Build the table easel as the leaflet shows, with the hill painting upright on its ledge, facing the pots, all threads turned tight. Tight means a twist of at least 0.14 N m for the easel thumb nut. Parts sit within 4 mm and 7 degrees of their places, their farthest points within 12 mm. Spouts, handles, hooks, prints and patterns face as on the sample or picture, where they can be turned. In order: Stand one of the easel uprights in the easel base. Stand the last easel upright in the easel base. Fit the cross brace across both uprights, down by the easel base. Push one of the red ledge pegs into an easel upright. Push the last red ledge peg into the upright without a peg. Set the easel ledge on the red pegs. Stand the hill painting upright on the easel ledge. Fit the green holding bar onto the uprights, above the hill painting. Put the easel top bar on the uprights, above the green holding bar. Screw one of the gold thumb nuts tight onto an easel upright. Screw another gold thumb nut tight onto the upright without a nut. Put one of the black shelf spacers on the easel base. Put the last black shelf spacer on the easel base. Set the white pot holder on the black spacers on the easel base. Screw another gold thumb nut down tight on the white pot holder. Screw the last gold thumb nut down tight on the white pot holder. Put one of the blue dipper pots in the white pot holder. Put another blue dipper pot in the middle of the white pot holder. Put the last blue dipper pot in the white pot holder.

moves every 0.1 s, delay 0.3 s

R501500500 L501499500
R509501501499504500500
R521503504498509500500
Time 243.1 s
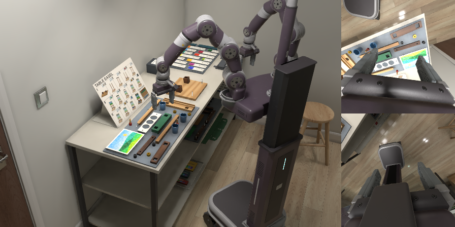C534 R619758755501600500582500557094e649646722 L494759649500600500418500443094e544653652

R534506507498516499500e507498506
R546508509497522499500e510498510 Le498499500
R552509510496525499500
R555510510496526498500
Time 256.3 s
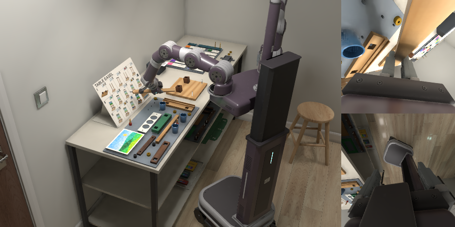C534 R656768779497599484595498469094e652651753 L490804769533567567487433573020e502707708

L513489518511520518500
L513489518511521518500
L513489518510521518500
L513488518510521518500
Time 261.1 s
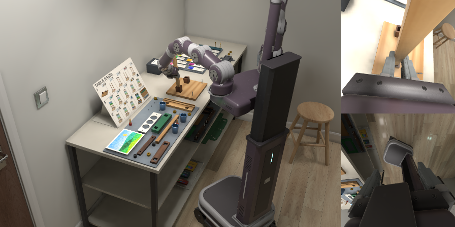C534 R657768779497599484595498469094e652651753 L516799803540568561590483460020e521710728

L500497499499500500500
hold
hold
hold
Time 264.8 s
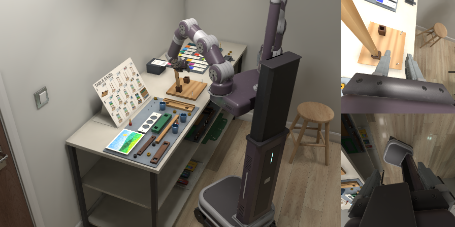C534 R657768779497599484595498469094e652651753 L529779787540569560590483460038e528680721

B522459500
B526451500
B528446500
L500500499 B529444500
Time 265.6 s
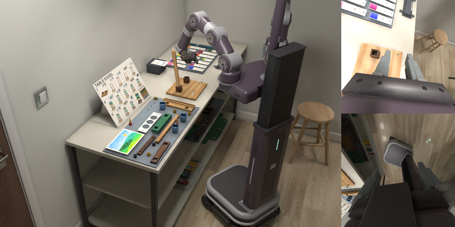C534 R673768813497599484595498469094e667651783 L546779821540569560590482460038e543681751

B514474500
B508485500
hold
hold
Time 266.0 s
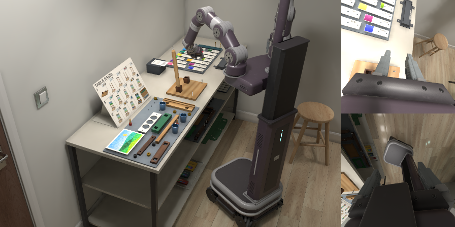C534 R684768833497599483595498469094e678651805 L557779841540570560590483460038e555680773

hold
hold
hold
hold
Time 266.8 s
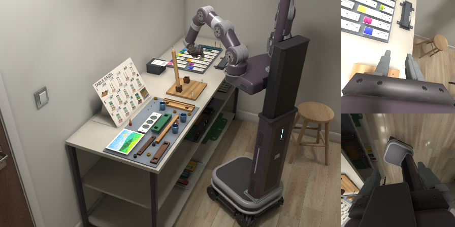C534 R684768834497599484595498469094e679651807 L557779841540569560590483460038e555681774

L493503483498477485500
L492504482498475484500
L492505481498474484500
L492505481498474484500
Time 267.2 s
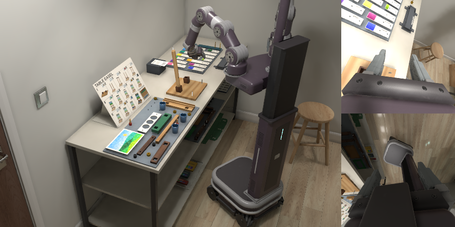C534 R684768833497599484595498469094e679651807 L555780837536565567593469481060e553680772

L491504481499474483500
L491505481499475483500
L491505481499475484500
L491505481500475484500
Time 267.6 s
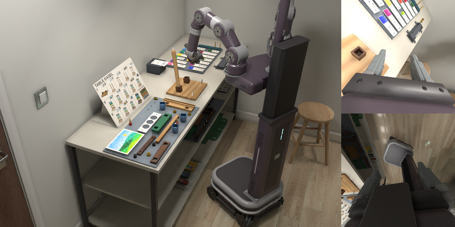C534 R684768833497599484595498469094e679651807 L551782829523560577583446517060e551681768

L491505480500475483500
L492506480500475483500
L491505480501475483500
L491506480502475484500
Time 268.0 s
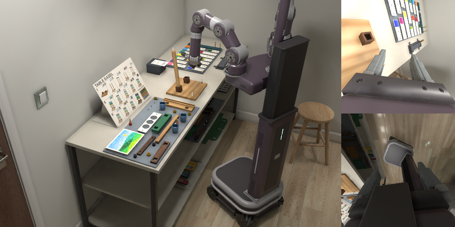C534 R684768833497599484595498469094e679651807 L547785821508556582555429544060e548683765

L491506479502474484500
L490506479502474484500
L490505479503474484500
L491506479504474484500
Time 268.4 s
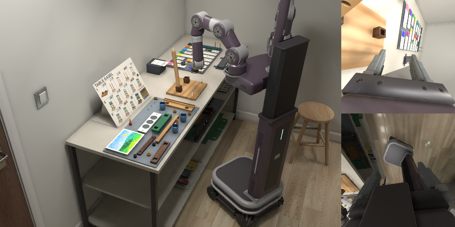C534 R684768833497599484595498469094e679651807 L543787813492555583521419555060e547686764

L491506479504474485500
L491506478504474485500
L490506478505474485500
Re500500499 L490506478506474486500e499510507
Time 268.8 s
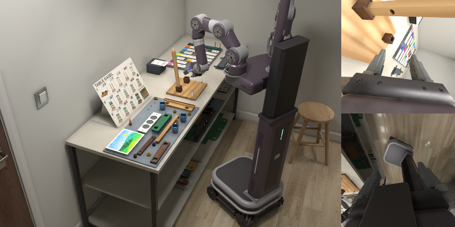C534 R684768833497599484595498469094e679651807 L538791803472555578475417550060e546690764

L491506478506474487500
L491507477506473487500
L491507477506473487500
L491506477507473488500
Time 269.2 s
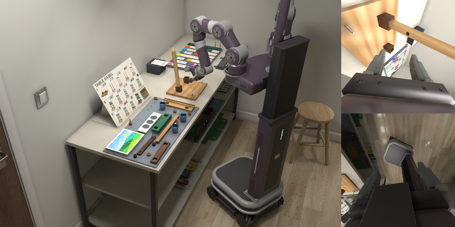C534 R684768833497599484595498469094e679651807 L534793794455557569442423526060e546694766

L491506477507472489500
L492507476508472489500
L492507476508472490500
L492507476508472491500
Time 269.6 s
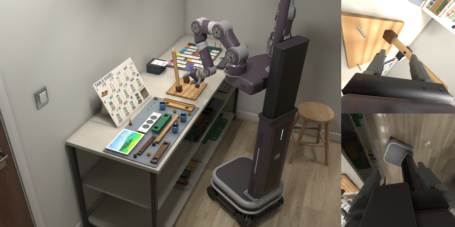C534 R684768833497599484595498469094e679651807 L530796784441561553425434491060e548696769

L492507476508472491500
L492507476508472492500
L492507476508471493500
L493507475508471494500
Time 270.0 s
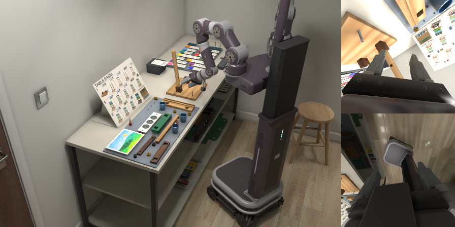C534 R684768833497599484595498469094e679651807 L527800773431564534429449452060e550698771

L493507475508471495500
L493507476508471495500
L494507476508471496500
L494506475508470497500
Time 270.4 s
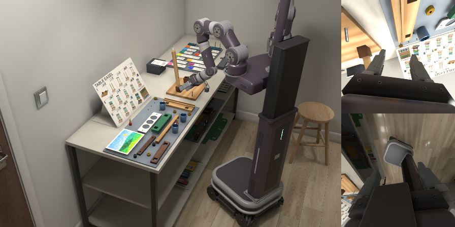C534 R684768833497599484595498469094e679651807 L523803762427568512452462421060e551698772

L494506475507470498500
L494506476506472499500
L496505481505478500500
L497503485504483500500
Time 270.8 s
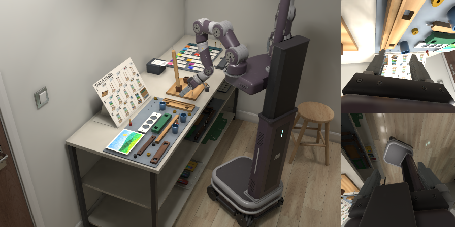C534 R684768833497599484595498469094e679651807 L521806752430571488490475404060e550698771

L497503485504482500500
L497504483504479501500
L496505479504476502500
L495506476504472503500
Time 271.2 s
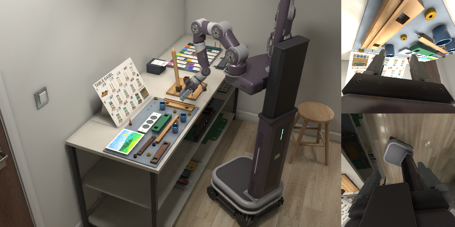C534 R684768833497599484595498469094e679651807 L519808745436572473520482404060e547698769

L496506475504470504500
L496506475504470505500
L497505475503471505500
L497505476503471505500
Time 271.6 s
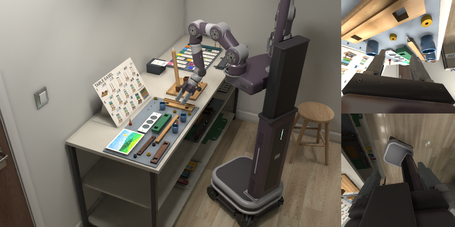C534 R684768833497599484595498469094e679651807 L517811735448572454557489419060e542700766

L497505479502474505500
L498504483502479504500
L499502490501488503500
hold
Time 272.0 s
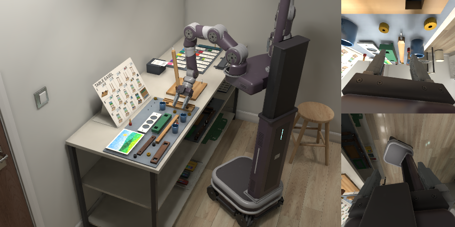C534 R684768833497599484595498469094e679651807 L515813725466571438586497450060e535703761

hold
hold
hold
L499504496500500500466
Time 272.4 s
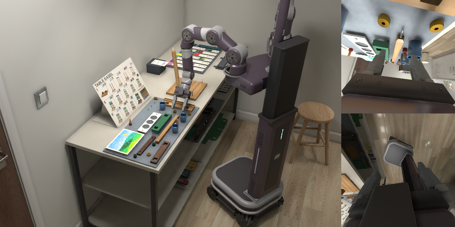C534 R684768833497599484595498469094e679651807 L515814723471571436591500459060e533704759

L497509494
L497512493500501499500
L497513494
L498514494500500500500
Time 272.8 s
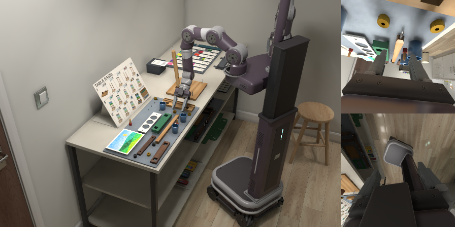C534 R684768833497599484595498469094e679651807 L514816722471571435591500459026e532706758

L499514495
L499513496
L499511496
L500506497
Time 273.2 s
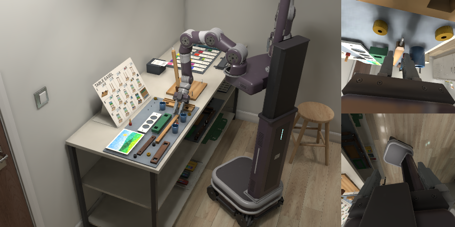C534 R684768833497599484595498469094e679651807 L513822720472571435591499459026e530712756

hold
hold
L501499500500500500474
hold
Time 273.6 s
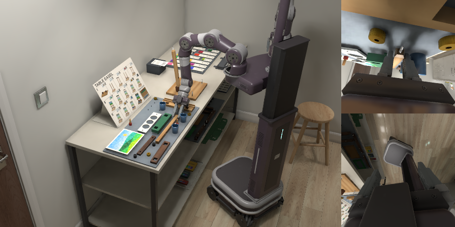C534 R684768833497599484595498469094e679651807 L513826719471571435591499459026e530715756

hold
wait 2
L501493499
L501485499
L500479499
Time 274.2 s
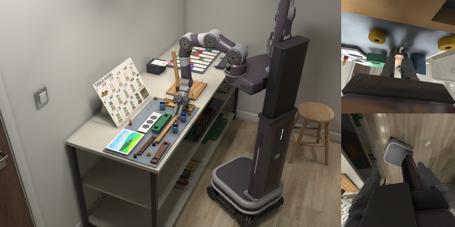C534 R684768833497599484595498469094e679651807 L513826719472571435591499459019e530715756

L501478499
L501481499
L500485499
L500492499
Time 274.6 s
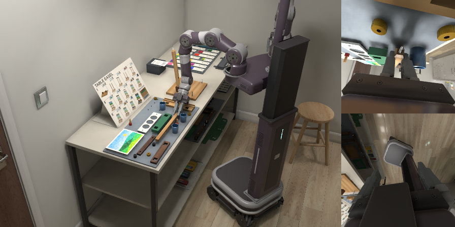C534 R684768833497599484595498469094e679651807 L513819719472571436591499459019e530707755

L501497499
hold
hold
L504490508
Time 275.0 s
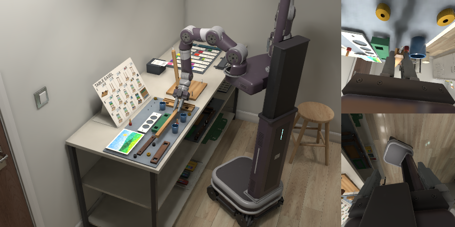C534 R684768833497599484595498469094e679651807 L513815719472571435591499459019e531704755

L508480517
L512470525
L515464531
L517461534
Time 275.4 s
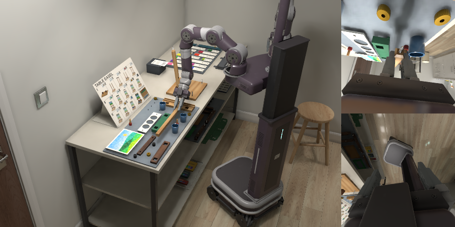C534 R684768833497599484595498469094e679651807 L514811722472571436591499459019e534700758

L516459535
L516459534
L516460534499501500500
L513461535498506502500
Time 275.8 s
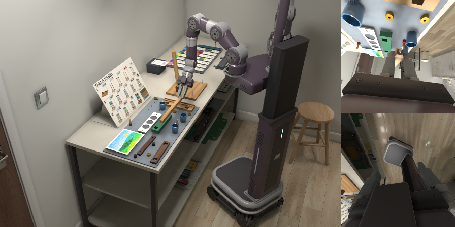C534 R684768833497599484595498469094e679651807 L521795737471571436591500459019e545685766

L509464533497512503500
L503471527497517505500
L498479520496519506500
L495487514496517505500
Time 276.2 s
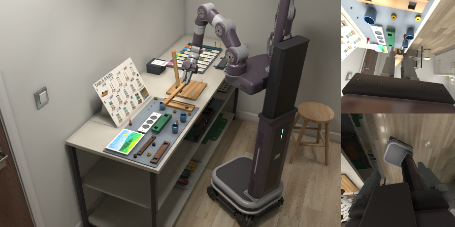C534 R684768833497599484595498469094e679651807 L526778752464569437587501450019e560673771

L495491510497515505500
L494489512496518507500
L494486515494523509500
L494484518492526510500
